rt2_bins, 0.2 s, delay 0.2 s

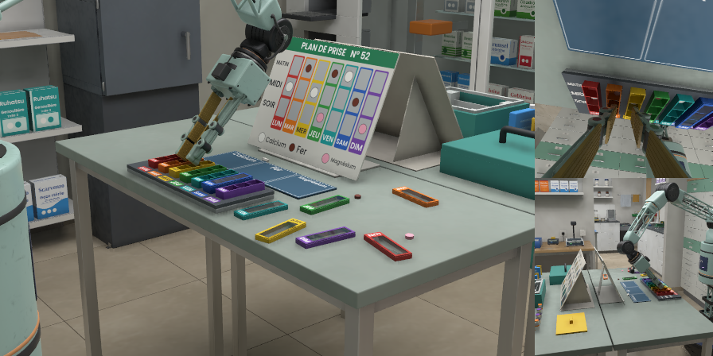R 683 377 64, -67 1 -74, 0 -100 -1, 34. Base. Camera -242 -1112 546, 58 76 -30, 79 -61 -1

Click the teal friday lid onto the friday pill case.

0 128 125 131 127 130 128 206 128 128 128
